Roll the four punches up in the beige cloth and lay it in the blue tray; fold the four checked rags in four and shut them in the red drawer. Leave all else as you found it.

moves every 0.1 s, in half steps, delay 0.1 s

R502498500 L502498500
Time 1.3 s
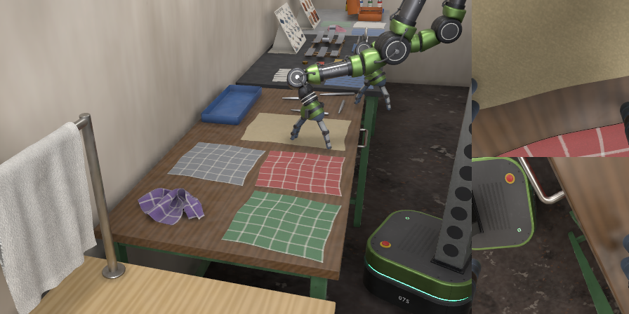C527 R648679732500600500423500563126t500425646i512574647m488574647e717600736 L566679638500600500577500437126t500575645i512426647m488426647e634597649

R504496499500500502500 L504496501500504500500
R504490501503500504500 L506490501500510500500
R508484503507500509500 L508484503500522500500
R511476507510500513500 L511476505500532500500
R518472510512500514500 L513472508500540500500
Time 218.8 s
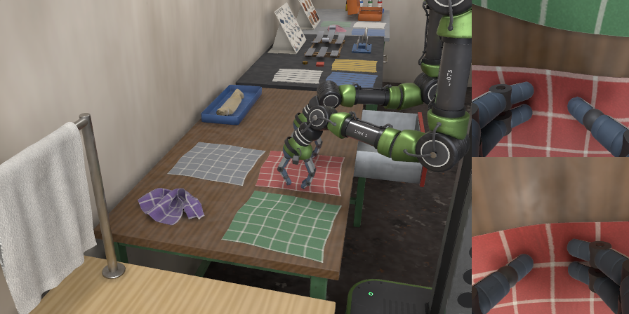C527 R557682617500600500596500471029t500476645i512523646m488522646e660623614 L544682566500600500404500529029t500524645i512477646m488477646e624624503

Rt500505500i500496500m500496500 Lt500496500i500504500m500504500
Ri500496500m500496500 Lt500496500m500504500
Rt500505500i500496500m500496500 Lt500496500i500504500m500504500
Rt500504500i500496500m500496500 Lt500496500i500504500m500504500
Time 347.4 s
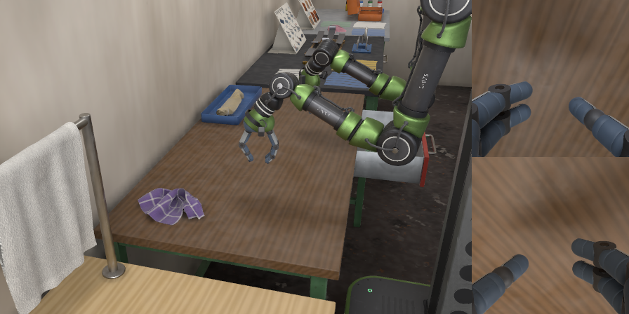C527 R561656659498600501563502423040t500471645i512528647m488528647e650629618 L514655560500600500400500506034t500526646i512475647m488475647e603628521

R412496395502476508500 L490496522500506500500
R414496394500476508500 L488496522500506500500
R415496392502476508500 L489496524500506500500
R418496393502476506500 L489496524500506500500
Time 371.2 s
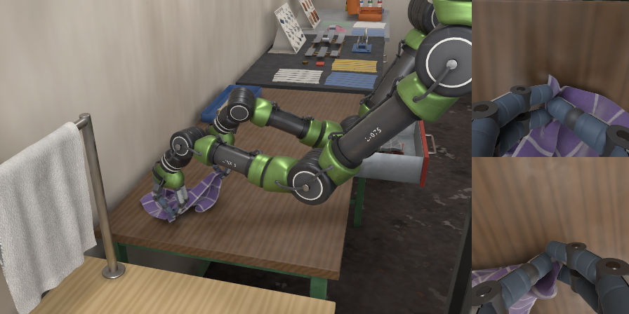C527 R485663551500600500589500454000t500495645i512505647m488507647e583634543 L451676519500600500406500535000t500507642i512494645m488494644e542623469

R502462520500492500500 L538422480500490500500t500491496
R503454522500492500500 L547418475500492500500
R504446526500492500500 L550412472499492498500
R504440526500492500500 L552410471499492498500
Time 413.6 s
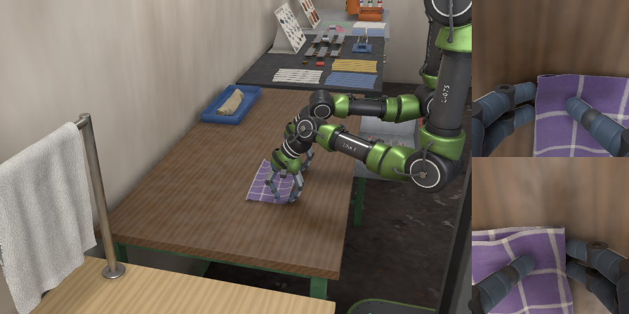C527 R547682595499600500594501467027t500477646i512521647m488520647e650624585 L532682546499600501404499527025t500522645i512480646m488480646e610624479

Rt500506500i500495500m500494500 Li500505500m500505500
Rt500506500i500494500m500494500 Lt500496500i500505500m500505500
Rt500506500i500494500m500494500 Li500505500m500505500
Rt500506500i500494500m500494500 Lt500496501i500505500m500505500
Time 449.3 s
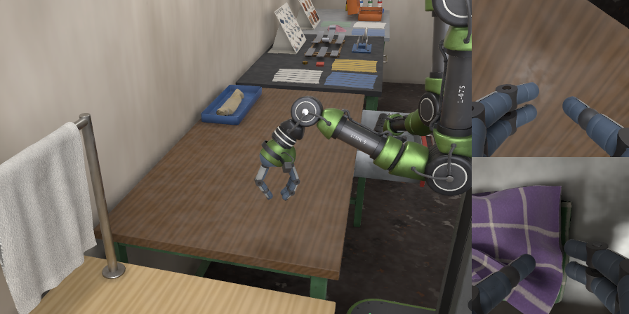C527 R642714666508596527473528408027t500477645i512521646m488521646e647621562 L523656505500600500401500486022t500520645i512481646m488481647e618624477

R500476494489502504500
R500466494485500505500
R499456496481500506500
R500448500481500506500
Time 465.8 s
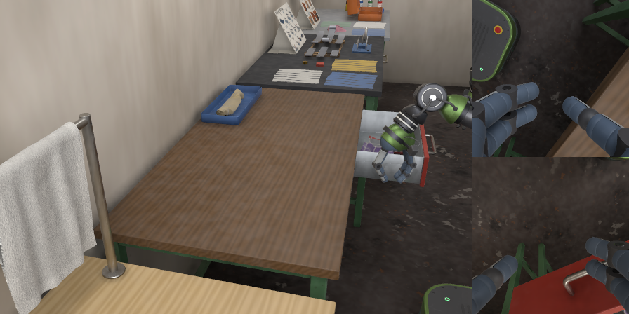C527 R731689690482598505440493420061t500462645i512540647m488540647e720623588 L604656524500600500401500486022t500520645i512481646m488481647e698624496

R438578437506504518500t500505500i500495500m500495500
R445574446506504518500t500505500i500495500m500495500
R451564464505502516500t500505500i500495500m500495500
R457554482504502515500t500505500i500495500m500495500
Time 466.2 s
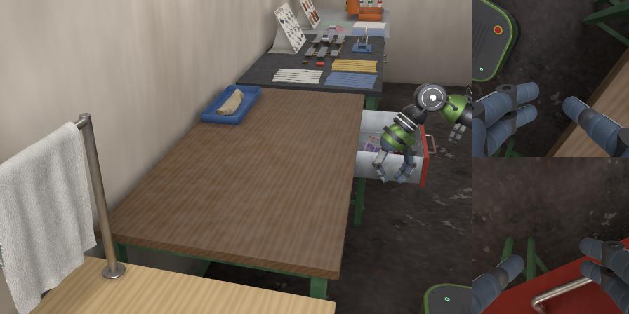C527 R721701681473596508439490421050t500467645i512534647m488534647e721621580 L604656524500600500401500486022t500520645i512481646m488481647e698624496

R462544496t500505500i500495500m500495500
R465536504t500505500i500495500m500495500
R470526507t500505500i500495500m500495500
R478518507t500505500i500495500m500495500
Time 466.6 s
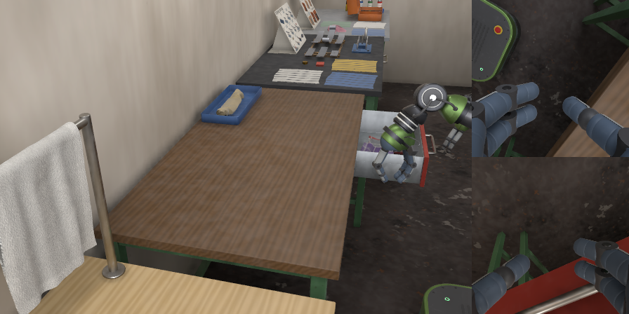C527 R715709679468594510439487422039t500473645i512529647m488529647e722621580 L604656524500600500401500486022t500520645i512481646m488481647e698624496

R486510505t500504500i500495500m500495500
Rt500504500i500495500m500495500
Rt500504500i500495500m500495500
Rt500504500i500495500m500495500
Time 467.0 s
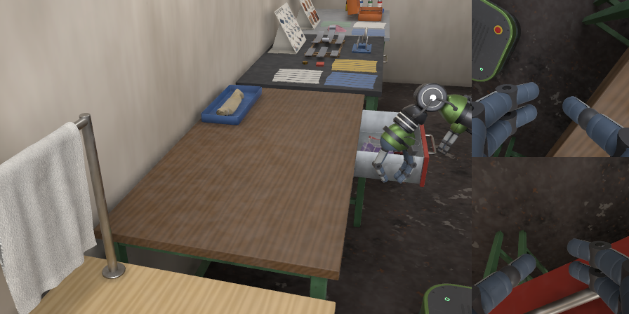C527 R712711680467594510439487422028t500478645i512523647m488523647e723621582 L604656524500600500401500486022t500520645i512481646m488481647e698624496

Rt500504500i500495500m500495500
Rt500504500i500495500m500495500
Rt500504500i500495500m500495500
R497498500t500504500i500495500m500495500
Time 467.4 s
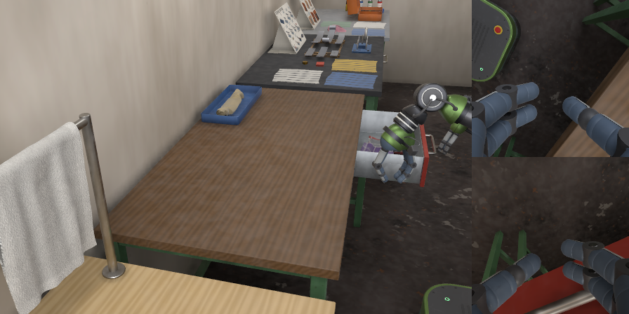C527 R712711680467594510439487422018t500483645i512518647m488518647e723621582 L604656524500600500401500486022t500520645i512481646m488481647e698624496

R494498502t500504500i500495500m500494500
R487498502t500504500i500495500m500494500
R479500506t500504500i500495500m500494500
R473500508t500504500i500495500m500494500
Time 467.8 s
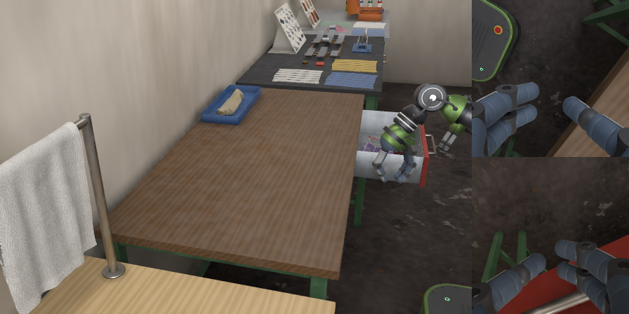C527 R710711680467594510439487422006t500488645i512512647m488511647e724621582 L604656524500600500401500486022t500520645i512481646m488481647e698624496

R466500511t500504500i500495500m500494500
R460500513t500504500i500495500
R452498516t500501499i500498499m500499499
R442498519t500505498i500496498m500496498
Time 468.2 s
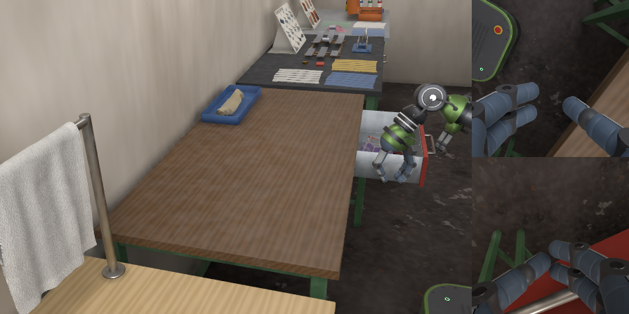C527 R706711681467594510439487422000t500492645i512507647m488505647e725622584 L604656524500600500401500486022t500520645i512481646m488481647e698624496

R432498523t500508496i500493497m500493497
R424498525t500510496i500492497m500492497
R417498530
R412498529
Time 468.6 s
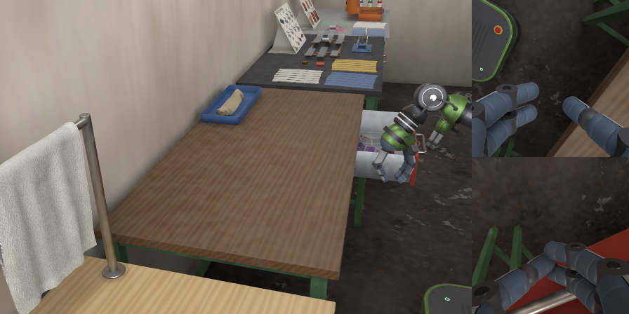C527 R696711684468594510439487422000t500495644i512503645m488502646e727623590 L604656524500600500401500486022t500520645i512481646m488481647e698624496

R407498530
R404498529
R403498530
R403498530
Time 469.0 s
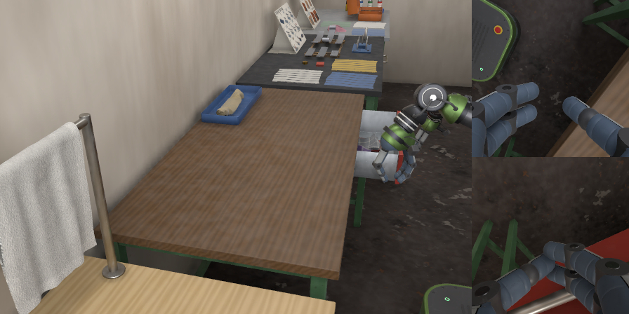C527 R684711688468594510439488421000t500496644i512503645m488502646e726624597 L604656524500600500401500486022t500520645i512481646m488481647e698624496

R404498532
R406496531
R409496528
R415496526
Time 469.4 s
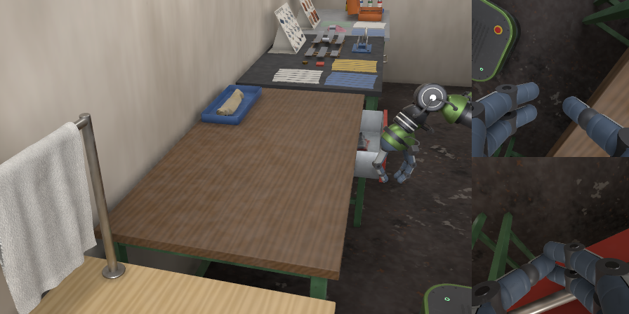C527 R670712692468594510439488422000t500496644i512503645m488502646e721624606 L604656524500600500401500486022t500520645i512481646m488481647e698624496

R419496526
R430496523
R437496520
R446496518
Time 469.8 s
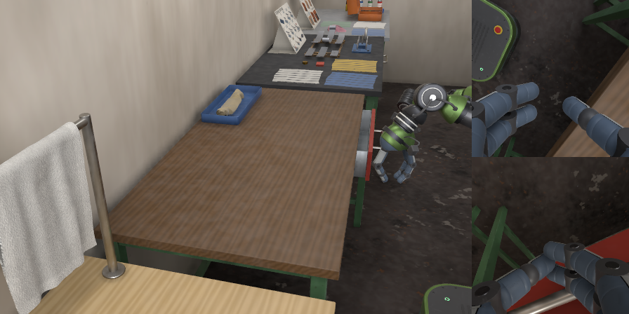C527 R658712696468594510439488422000t500496644i512503645m488502646e714623614 L604656524500600500401500486022t500520645i512481646m488481647e698624496

R454496515
R464496512
R472496509
R482496506
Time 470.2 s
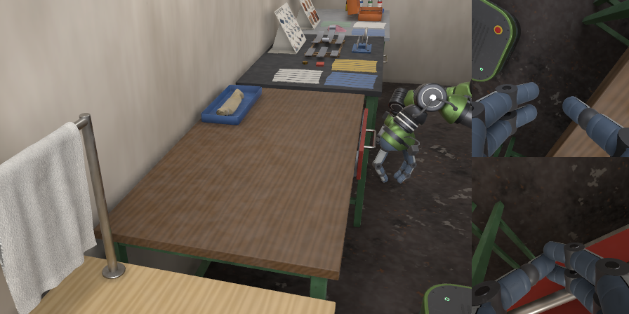C527 R650711698467594510439487422000t500496644i512503645m488502646e710622619 L604656524500600500401500486022t500520645i512481646m488481647e698624496

hold
hold
R498498501
hold
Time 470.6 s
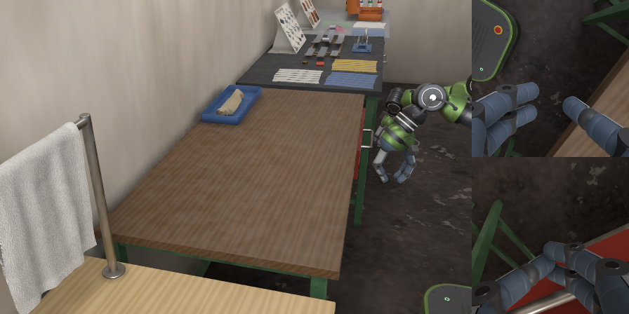C527 R648711699467594510439487421000t500496644i512503645m488502646e708622621 L604656524500600500401500486022t500520645i512481646m488481647e698624496

hold
R497498502
R492498503
R488496504
R486496505
R486496505
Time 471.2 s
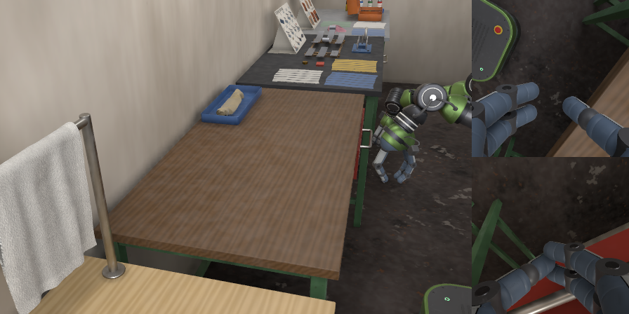C527 R647711699467594510439487422000t500496644i512503645m488502646e707621621 L604656524500600500401500486022t500520645i512481646m488481647e698624496

R485498506
R486498505
R487498502
R488498501
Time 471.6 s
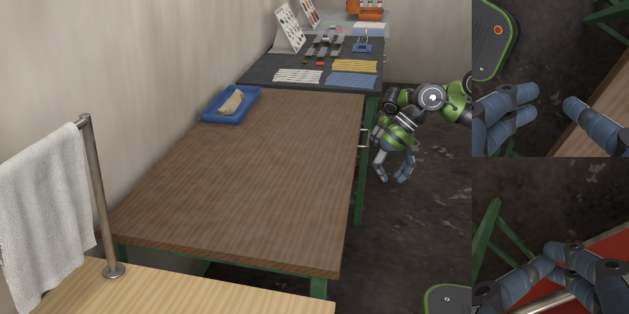C527 R644711700467594510439487422000t500496644i512503645m488502646e705621623 L604656524500600500401500486022t500520645i512481646m488481647e698624496

R490498503
hold
R496498501
hold
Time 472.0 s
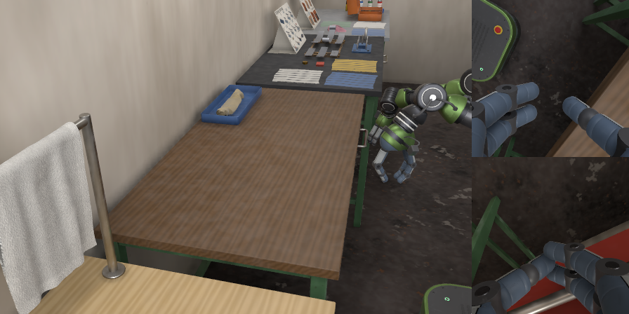C527 R643711701467594510439487422000t500496644i512503645m488502646e704620624 L604656524500600500401500486022t500520645i512481646m488481647e698624496

hold
R502498499
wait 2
R500498500
hold
R497498500
hold
R496498501
R496498501
hold
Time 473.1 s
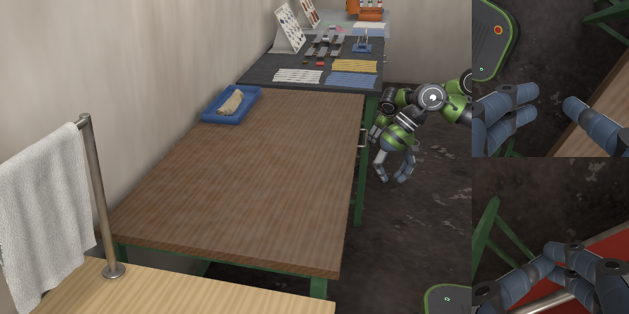C527 R642711701467594510439487422000t500496644i512503645m488502646e703620624 L604656524500600500401500486022t500520645i512481646m488481647e698624496

R496498501
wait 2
R506498498
R516496495
R527496492
R536494488
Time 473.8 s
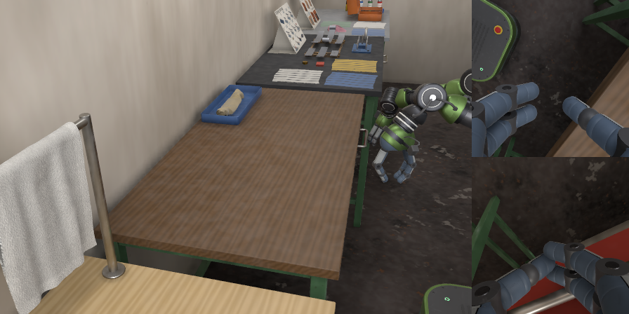C527 R643711701467594510439487421000t500496644i512503645m488502646e704620624 L603656524500600500401500486022t500520645i512481646m488481647e698624496

R540492487499500498500
R542488483500498497500
R543480480500498493500
R544472475499496488500
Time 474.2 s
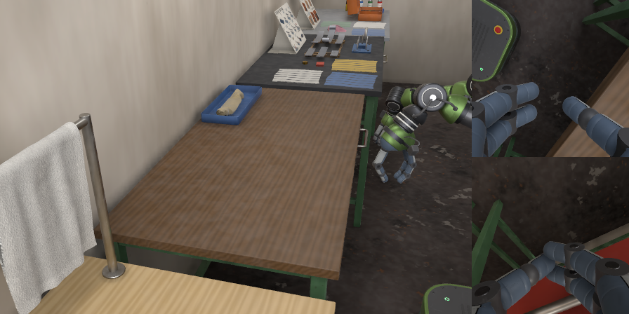C527 R649710699468594510439488421000t500496644i512503645m488502646e708622620 L604656524500600500401500486022t500520645i512481646m488481647e698624496

R542458469498494487500
R544446462496492485500
R544432455498492484500
R544428452498492484500
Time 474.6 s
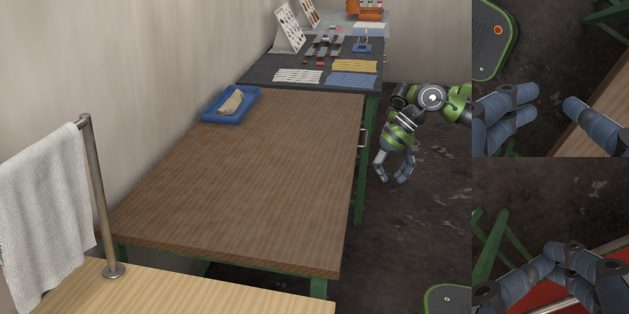C527 R655704694474596508441491420000t500496644i512503645m488502646e713623615 L604656524500600500401500486022t500520645i512481646m488481647e698624496

R534444462
R522466476
hold
hold
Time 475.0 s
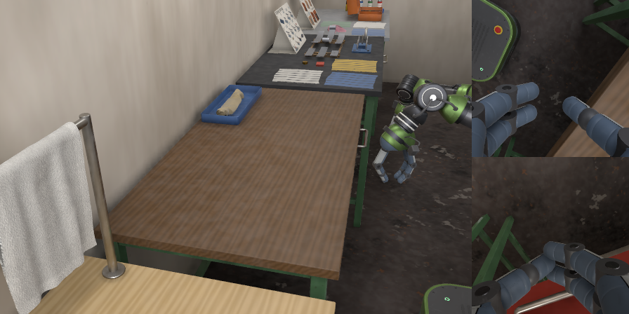C527 R661696689480598507443494418000t500496644i512503645m488502646e719624608 L604656524500600500401500486022t500520645i512481646m488481647e698624496

hold
hold
R504486492499498498500t500507497i500496498m500495498 L503498498t500504500i500495500m500496500
R510474483499494496500t500490504i500512504m500512504 L506498498t500513500i500487500m500488500
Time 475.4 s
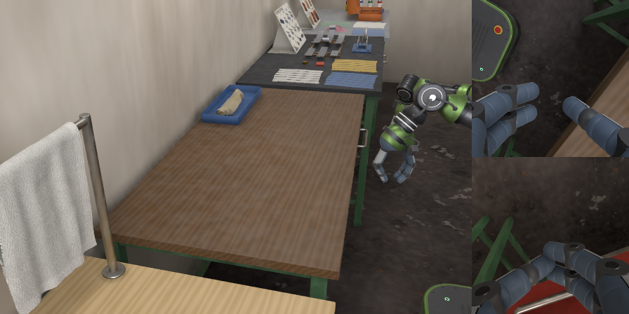C527 R661696689480598507443494418000t500496644i512503645m488502646e719624608 L604656524500600500401500486022t500520645i512481646m488480647e698624496

R517456472498490491500t500458508i500546507m500539507 L509500496t500521500i500479500m500480500
R522444463499486488500t500437504i500567502m500561504 L510500497t500526500i500474500m500474500
R523436458498484487500t500441498 L512500496t500528500i500472500m500472500
R525436456498484487500t500462493i500536493m500542493 L512498496t500528500i500472500m500471500
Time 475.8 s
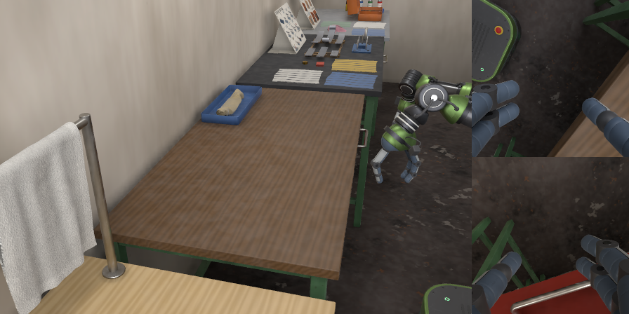C527 R663690685484599505447496415078t500451652i512550653m488543654e721624606 L605656524500600500401500486066t500543646i512459647m488459647e699624495

R522440456498484487500 L511498494t500528499i500471499m500472499
R520446460498484487500 L509498496t500519500m500483500
R517454462498484487500m500505498 L509500496t500511499i500489499m500489499
R515458464499484488500 L510500497
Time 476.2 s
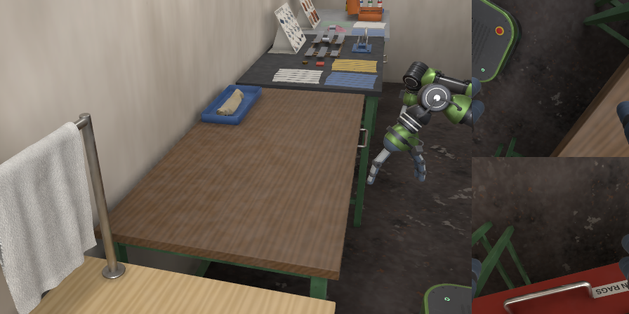C527 R666681678491600503454498411126t500425646i512573647m488573647e725624602 L606656523500600500401500486126t500574646i512427646m488429647e700624495

R514464465498486491500 L510500497
R513466468498486494500 L510498497
R512468469498486494500 L509498496
R511472472498486494500 L508498497
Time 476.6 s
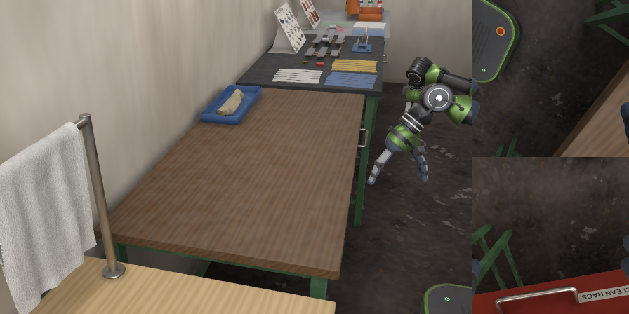C527 R668675673495600502461500408126t500425645i512574646m488574647e728624599 L607656523500600500401500486126t500575645i512426646m488426647e702623494

R510476473498488494500 L508500497
R506480475498488494500
R506484478498490494500 L506500498
R505490484499492496500
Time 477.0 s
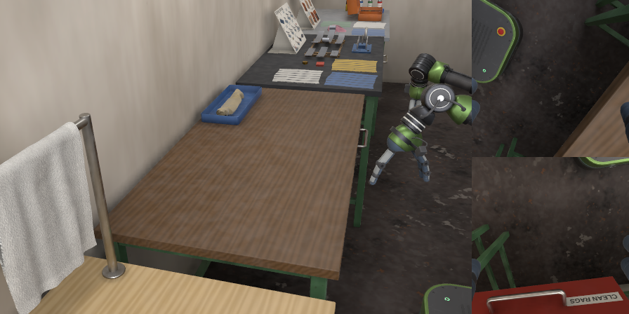C527 R669671669499600501468500405126t500425645i512574646m488574647e731623597 L608656523500600500401500486126t500575645i512426646m488426647e703623494

R504494489
R502498493499496498500
R500498497
hold
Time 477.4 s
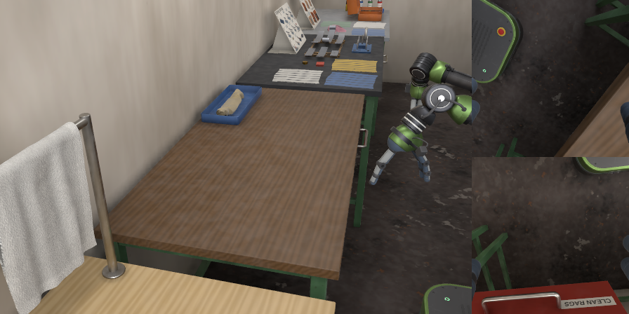C527 R670671668500600500470500404126t500425645i512574646m488574647e732623597 L608656523500600500401500486126t500575645i512426646m488426647e703623494

R500498500500500500500
hold
hold
hold
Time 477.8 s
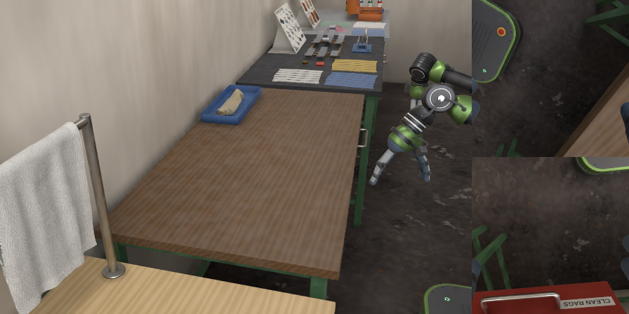C527 R669671668500600500471500404126t500425645i512574646m488574647e731623597 L608656523500600500401500486126t500575645i512426646m488426647e703623494

hold
hold
hold
hold
